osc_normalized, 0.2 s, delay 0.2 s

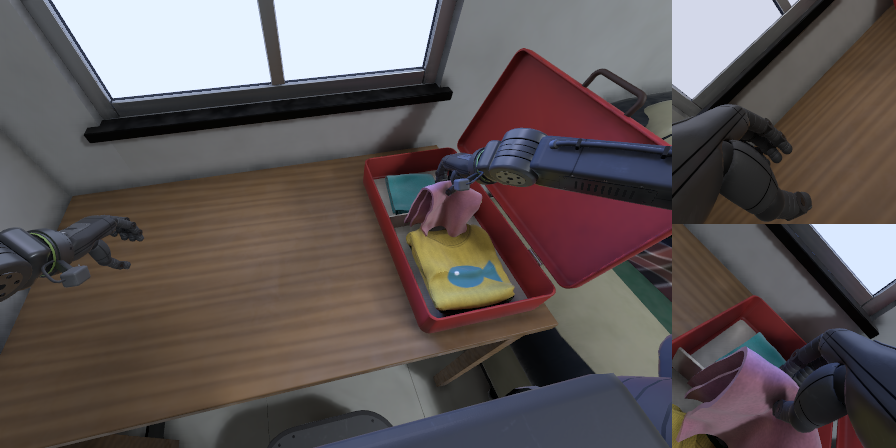R 523 -344 156, 7 1 -100, 99 7 7, 7, tips 6 31 103, 18 50 105, 3 52 106, -11 49 103, -23 46 92. L 484 282 174, 15 -13 -98, -95 25 -18, 39, tips 12 -13 105, 18 -65 105, 3 -65 106, -11 -65 102, -23 -67 92. Base. Head -12 52. Camera 126 -16 618, 60 -13 -79, -21 -98 0

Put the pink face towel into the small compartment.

[0.149, 0.002, -0.062, -0.005, 0.060, -0.017, 1.00, 0.000, 0.000, 0.000, 0.000, 0.000, 0.000, 0.000, 0.000, 0.000, 0.000, 0.000, 0.000, 0.000, 0.000, 0.000, 0.000, 0.000, 0.000, 0.000, 0.000, 0.000, 0.02, 0.000, 0.000, 0.000, 0.000, 0.000, 0.000, 0.000, 0.000, 0.000, 0.000, 0.000, 0.000, 0.000, 0.000, 0.000, 0.000, 0.000, 0.000, 0.000, 0.000]
